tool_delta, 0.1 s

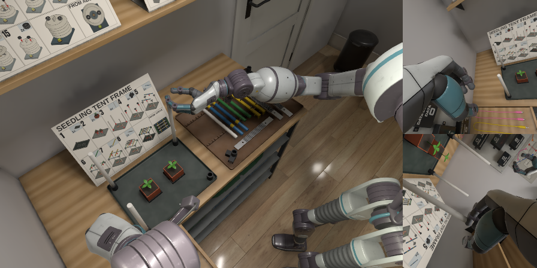R -114 702 655, -94 0 33, -33 0 -94, 27, tips 21 34 153, 31 81 154, 9 82 154. L -157 569 112, 0 100 1, 92 0 -40, 36, tips 21 -30 153, 34 -86 155, 9 -86 154. Base. Camera 1003, -1 82 57, 100 1 0

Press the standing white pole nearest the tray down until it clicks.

R497501499500502497499t500501500i503500500m500500500 L500497499500500500499t500500500i500500499m500500500 B500500500
